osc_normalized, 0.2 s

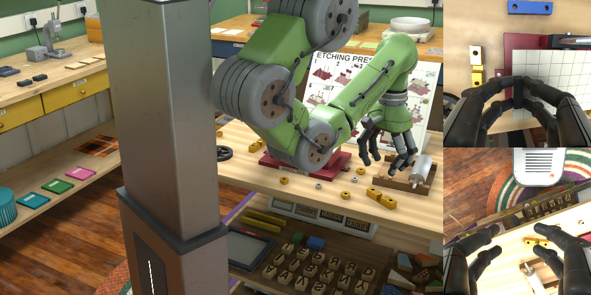R 346 -188 184, 0 0 -100, -3 100 0, 48, tips 18 -32 146, 18 32 147, -18 32 146, -18 -32 147. L 429 282 97, 6 -17 -98, 38 -91 18, 7, tips 19 13 146, 18 -10 145, -18 -10 145, -18 13 147. Base. Camera -522 -784 715, 51 74 -43, 81 -59 -4

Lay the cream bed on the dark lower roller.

[0.000, 0.000, 0.000, 0.000, 0.000, 0.000, 0.24, 0.000, 0.000, 0.000, 0.000, 0.000, 0.000, 0.000, 0.000, 0.000, 0.000, 0.000, 0.000, -0.002, -0.005, -0.028, 0.000, 0.000, 0.000, 1.00, 0.000, 0.000, 0.000, 0.000, 0.000, 0.000, 0.000, 0.000, 0.000, 0.000, 0.000, 0.000, 0.000, 0.000, 0.000]
